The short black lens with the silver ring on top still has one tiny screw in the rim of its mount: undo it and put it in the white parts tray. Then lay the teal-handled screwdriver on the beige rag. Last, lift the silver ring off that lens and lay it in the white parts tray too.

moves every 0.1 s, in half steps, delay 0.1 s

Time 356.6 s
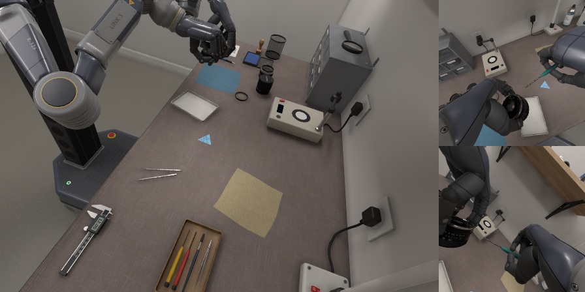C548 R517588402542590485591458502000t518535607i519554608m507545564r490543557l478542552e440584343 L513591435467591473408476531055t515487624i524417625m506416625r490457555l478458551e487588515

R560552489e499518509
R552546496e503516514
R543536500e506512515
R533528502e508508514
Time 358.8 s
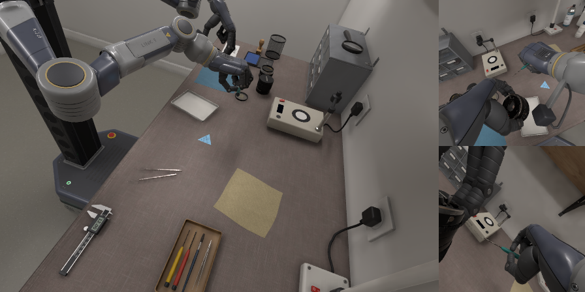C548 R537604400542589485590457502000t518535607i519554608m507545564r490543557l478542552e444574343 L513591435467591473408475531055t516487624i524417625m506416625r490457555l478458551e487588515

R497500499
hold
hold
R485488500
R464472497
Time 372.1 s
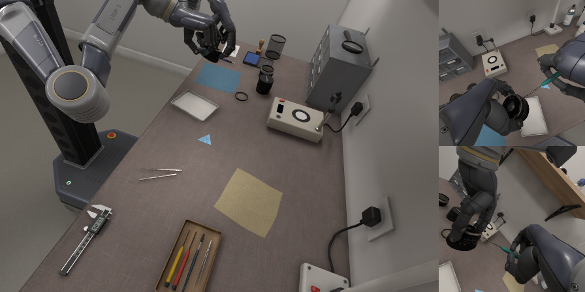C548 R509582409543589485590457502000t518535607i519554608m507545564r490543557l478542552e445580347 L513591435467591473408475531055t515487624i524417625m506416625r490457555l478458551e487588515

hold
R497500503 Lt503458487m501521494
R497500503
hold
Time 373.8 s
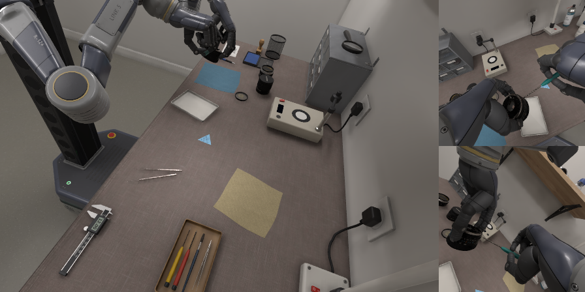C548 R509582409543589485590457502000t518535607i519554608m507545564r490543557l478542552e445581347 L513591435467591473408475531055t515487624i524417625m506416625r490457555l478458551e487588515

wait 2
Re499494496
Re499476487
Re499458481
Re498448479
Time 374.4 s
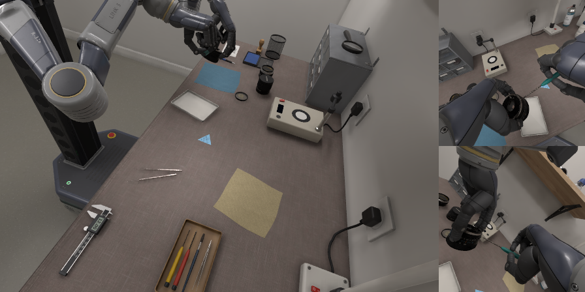C548 R510582409543589485590457502000t518535607i519554608m507545564r490543557l478542552e445576345 L513591435467591473408475531055t515487624i524417625m506416625r490457555l478458551e487588515

Re497454482
hold
hold
hold
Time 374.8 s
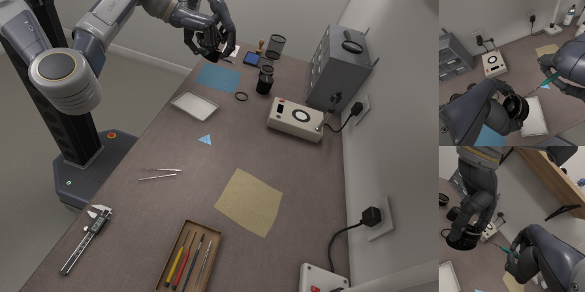C548 R509582409543589485590457502000t518535607i519554608m507545564r490543557l478542552e444570343 L513591435467591473408475531055t515487624i524417625m506416625r490457555l478458551e487588515

hold
R497500503
R498500505
hold
R499500503
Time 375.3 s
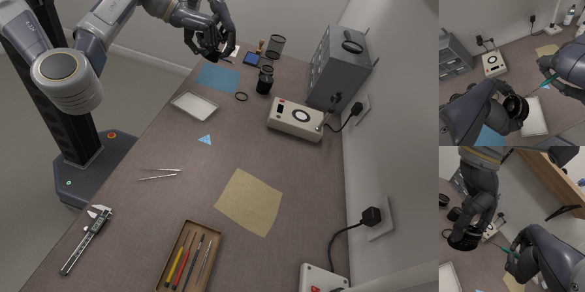C548 R510582410543589485590457502000t518535607i519554608m507545564r490543557l478542552e445570343 L513591435467591473408475531055t515487624i524417625m506416625r490457555l478458551e487588515

hold
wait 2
Lt505458487
hold
hold
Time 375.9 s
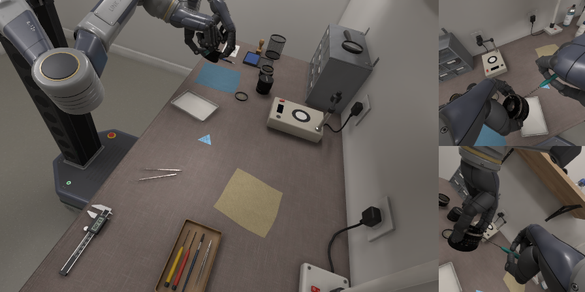C548 R510583410543589485590457502000t518535607i519554608m507545564r490543557l478542552e445570343 L513591435467591473408475531055t516487624i524417625m506416625r490457555l478458551e487588515

hold
hold
hold
Re500496500
hold
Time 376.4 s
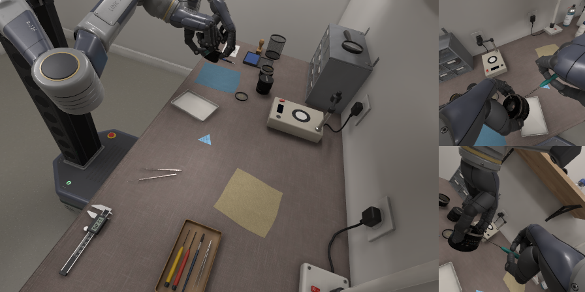C548 R510583410543589485590457502000t518535607i519554608m507545564r490543557l478542552e445570343 L513591435467591473408475531055t517487625i524417625m506417625r490457555l478458551e487588515

R498498501
hold
R497500503
Lt502458487m500521494
hold
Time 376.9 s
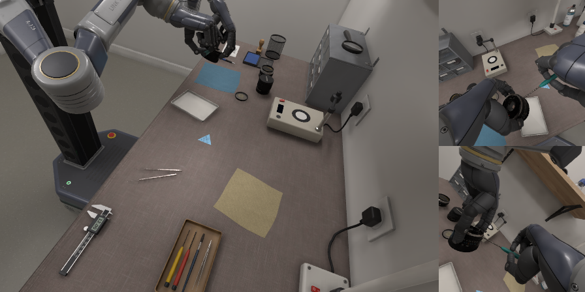C548 R510583411543589485590457502000t518535607i519554608m507545564r490543557l478542552e445569344 L513591435467591473408475531055t516487625i524417625m506417625r490457555l478458551e487588515

hold
hold
hold
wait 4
R497498499499496486500
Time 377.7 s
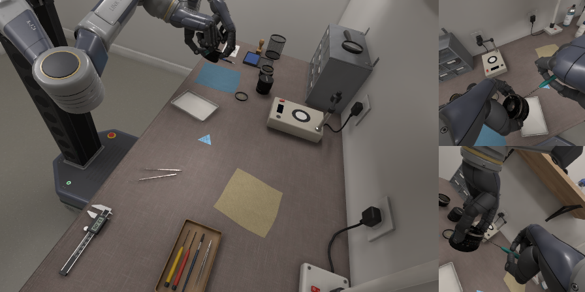C548 R510583411543589485590457502000t518535607i519554608m507545564r490543557l478542552e445569344 L513591435467591473408475531055t515487624i524417625m506416625r490457555l478458551e487588515

R496498500494490470500
R494500500492486464500e467520472
R494500500492486464500
R494500500492488464500
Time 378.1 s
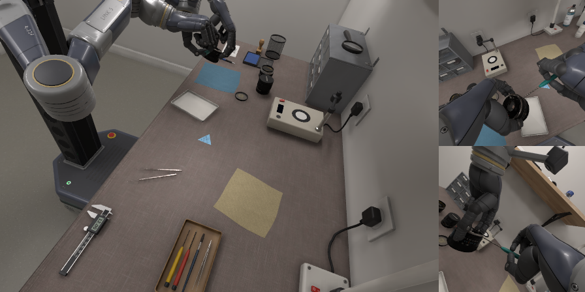C548 R510582411561578485579440511000t518535607i519554608m507545564r490543557l478542552e439574338 L513591435467591473408475531055t515487624i524417625m506416625r490457555l478458551e487588515

R496500500492488464500e465524477
R496500500492486464500
R496500500493486466500
R494500500493488466500e461528483
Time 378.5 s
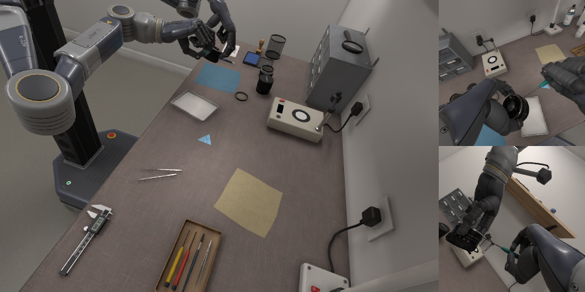C548 R510582411581558489559422522000t518535607i519554608m507545564r490543557l478542552e431580334 L513591435467591473408475531055t515487624i524417625m506416625r490457555l478458551e487588515

R496500500492488464500
R496500500492488464500
R496500500490486465500e468520491
R497500499490486465500
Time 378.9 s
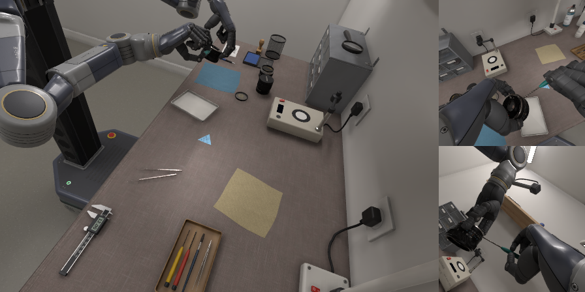C548 R510582411594534494534411531000t518535607i519554608m507545564r490543557l478542552e423586331 L513591435467591473408475531055t515487624i524417625m506416625r490457555l478458551e487588515

R497500499492488464500e483510496
R496500500492488464500
R496500501491486462500
R498500501492486464500
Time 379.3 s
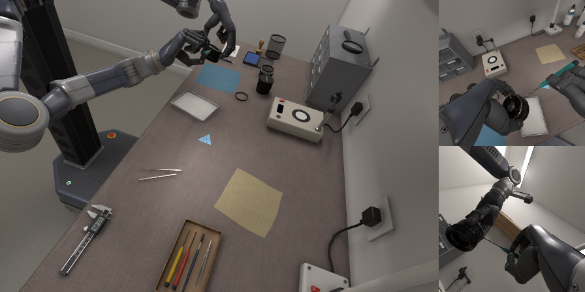C548 R510581411600508502507408539000t518535607i519554608m507545564r490543557l478542552e421587331 L513591435467591473408475531055t515487624i524417625m506416625r490457555l478458551e487588515

R498500501492486464500
R496500500492486464500
R496500501492488464500
R498500501492488464500
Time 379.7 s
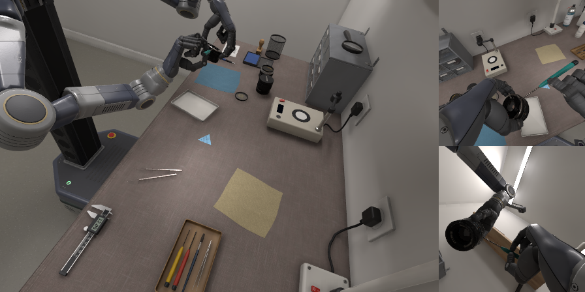C548 R510581411597482513478413543000t518535607i519554608m507545564r490543557l478542552e425585332 L513591435467591473408475531055t515487624i524417625m506416625r490457555l478458551e487588515

R498500501492486464500
R497500499490486465500
R497500499492488469500
R498500501496494480500
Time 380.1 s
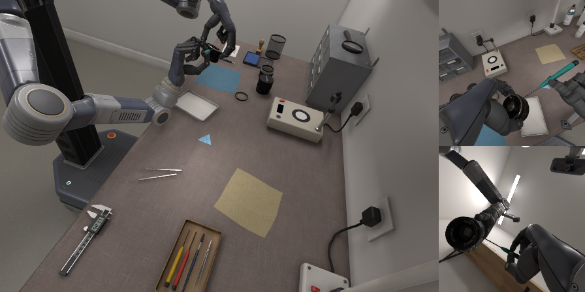C548 R509580411587458525451425545000t518535607i519554608m507545564r490543557l478542552e432585337 L513591435467591473408475531055t515487624i524417625m506416625r490457555l478458551e487588515

hold
hold
hold
hold
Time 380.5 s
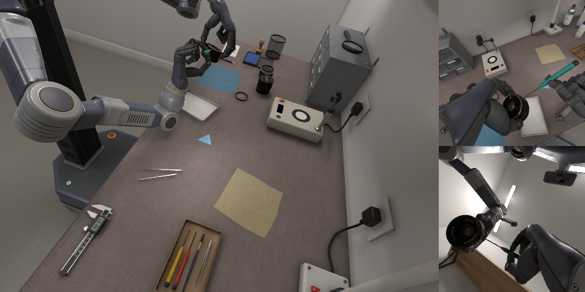C548 R509580412584453526446428545000t518535607i519554608m507545564r490543557l478542552e433585337 L513591435467591473408476531055t515487624i524417625m506416625r490457555l478458551e487588515

R497498499
R497498497
R497496497
R497496497
R499498496
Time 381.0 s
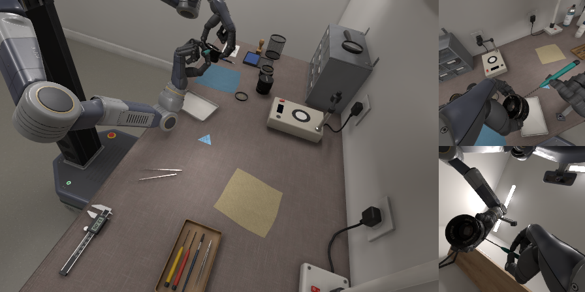C548 R509580411584453526446428545000t518535607i519554608m507545564r490543557l478542552e432585337 L513591435467591473408475531055t515487624i524417625m506416625r490457555l478458551e487588515

R497498497501500502500
R497496497505506517500
R497494497508514536500e468494474
R495492498512522556500
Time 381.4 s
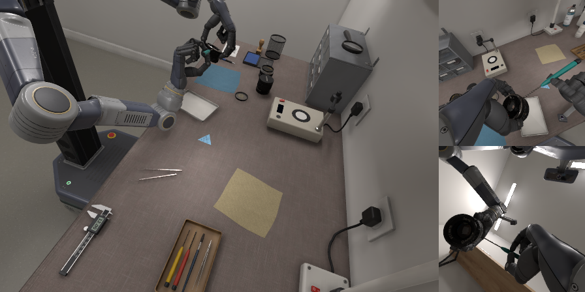C548 R509580410589461522455422544000t518535607i519554608m507545564r490543557l478542552e428584334 L513591435467591473408475531055t515487624i524417625m506416625r490457555l478458551e487588515

R495492498516526567500
R496494500515522563500e437540489
R496496501513518553500e440566507
R498494501510518548500e454576525
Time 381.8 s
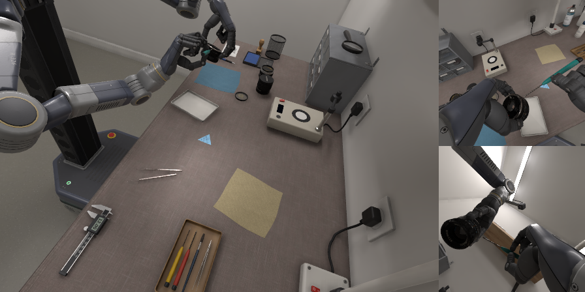C548 R509580409600504504502408539000t518535607i519554608m507545564r490543557l478542552e415592331 L513591435467591473408476531055t515487624i524417625m506416625r490457555l478458551e487588515

R500492500510518546500e482558531
R500494500512516545500e523512519
R501498502512516547500 L498498501
R503500501510518548500
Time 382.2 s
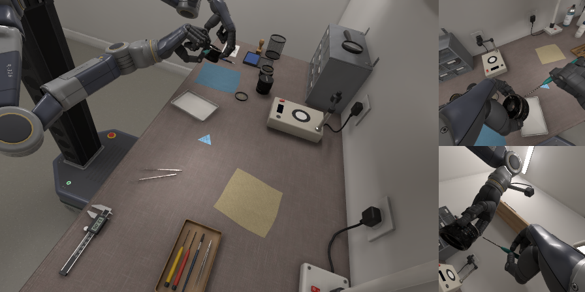C548 R510580409592538493538412529000t518535607i519554608m507545564r490543557l478542552e418597335 L513591435467591474408475531055t515487624i524417625m506416625r490457555l478458551e487588515

R503498501510520552500e578472527
R503498501515524563500
R503500501515524569500
R501500502513520559500 Lt504458487
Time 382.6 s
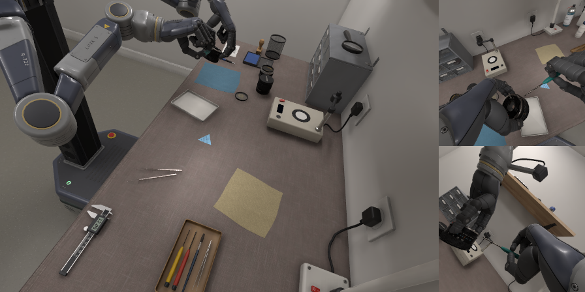C548 R510581408566574486575436512000t518535607i519554608m507545564r490543557l478542552e437588344 L513591434467591474408475531055t515487624i524417625m506416625r490457555l478458551e487588515

R499500503508514542500
R496500501504508522500
R496498501
R498500501
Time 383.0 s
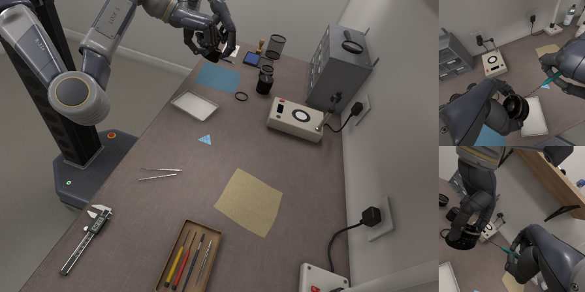C548 R509582409542589485591458502000t518535607i519554608m507545564r490543557l478542552e444584349 L513591435467591473408475531055t516487624i524417625m506416625r490457555l478458551e487588515

R499500503
hold
hold
hold
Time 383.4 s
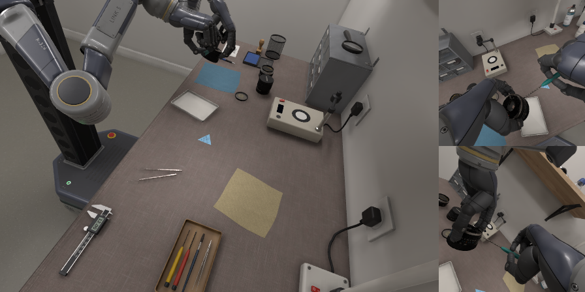C548 R509582409542589485590457502000t518535607i519554608m507545564r490543557l478542552e445584349 L513591435467591473408475531055t516487624i524417625m506416625r490457555l478458551e487588515

hold
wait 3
Re500492494
Re500470483
Re500448474
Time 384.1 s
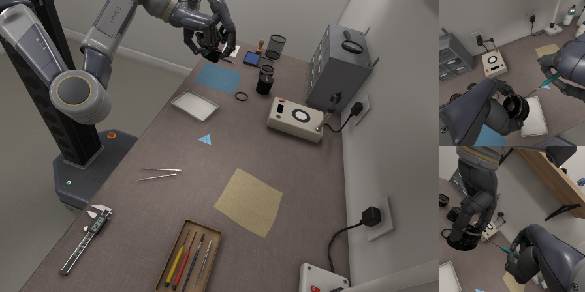C548 R509582409543589485590457502000t518535607i519554608m507545564r490543557l478542552e445581347 L513591435467591473408475531055t516487624i524417625m506416625r490457555l478458551e487588515

Re498444473
Re497442475
Re498454484
hold
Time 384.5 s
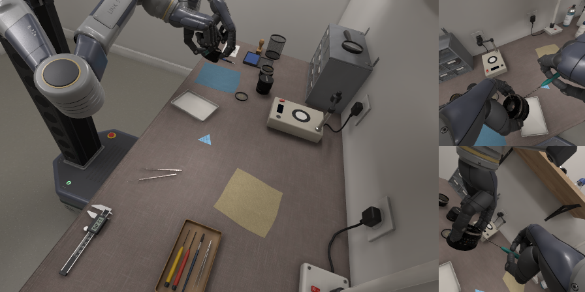C548 R509582409543589485590457502000t518535607i519554608m507545564r490543557l478542552e444569342 L513591435467591473408475531055t516487624i524417625m506416625r490457555l478458551e487588515

hold
hold
R498500501
R499500503
hold
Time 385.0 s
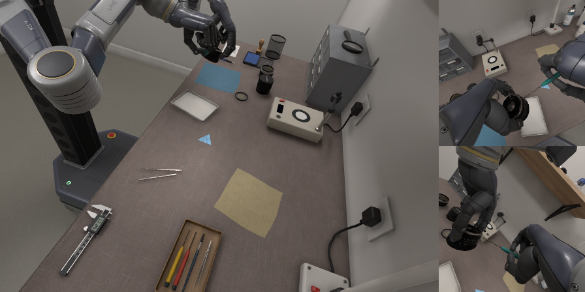C548 R509582409542589485590457502000t518535607i519554608m507545564r490543557l478542552e445569343 L513591435467591473408475531055t516487624i524417625m506416625r490457555l478458551e487588515

R497500503
R497500503
hold
R498498501
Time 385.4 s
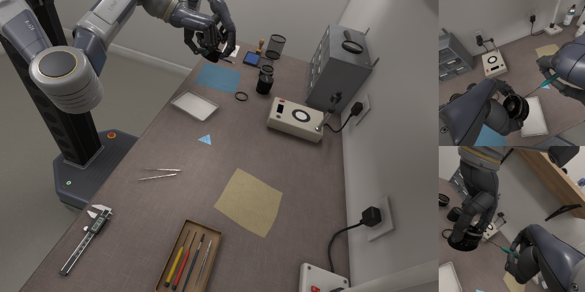C548 R510583410542589485590457502000t518535607i519554608m507545564r490543557l478542552e445569343 L513591435467591473408475531055t516487624i524417625m506416625r490457555l478458551e487588515

hold
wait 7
R499500496
hold
hold
